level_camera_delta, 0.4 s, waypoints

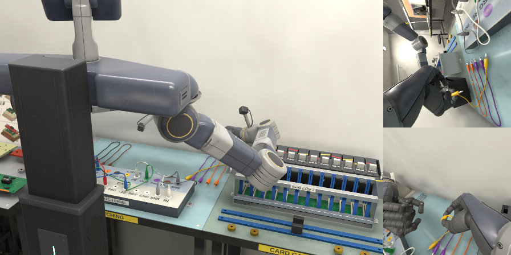R 83 665 1415, -85 53 -3, -3 2 100, 0, tips 14 37 124, 17 56 125, 6 45 63, -10 43 56, -22 42 51. L 25 641 1400, 74 61 27, -33 0 94, 5, tips 18 -32 106, 18 -62 108, 6 -44 74, -10 -40 66, -21 -39 60. Base. Camera 787, 0 39 92, 100 -1 0

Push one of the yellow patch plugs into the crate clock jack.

R500500500t504528488i505472486m500500500r500500500l500500501 L497508498493489511499i501500500m501500500r500500500l500500500
